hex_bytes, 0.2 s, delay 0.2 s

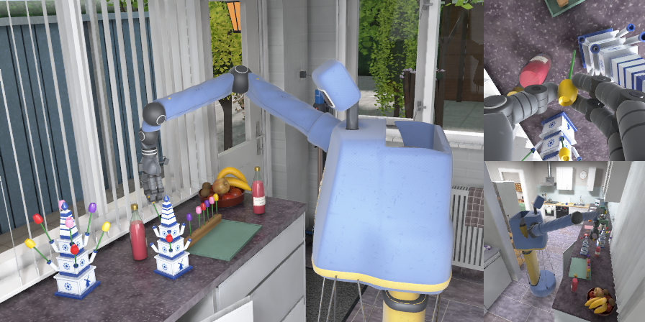R -400 715 1888, -6 100 -1, 59 3 -81, 14, tips 0 -19 175, 15 19 177, -15 17 177. Base. Camera 1950, -1 29 96, 100 5 0

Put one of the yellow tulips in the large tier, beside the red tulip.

62E86084A78F8C37FFFFF800800800800800800800800800800800800
